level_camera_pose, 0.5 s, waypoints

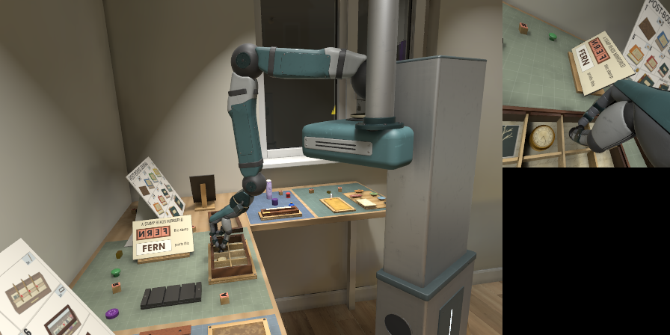R -126 452 920, -7 99 -12, -89 0 46, 1, tips 16 35 124, 16 58 126, 7 45 66. Base. Camera 503, -1 21 98, 100 5 0
R469613480493599488411500546001t500500500i500500500m500500500 B500500500

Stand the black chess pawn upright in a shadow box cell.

R469616480493599488411499546000t501505499i500496499
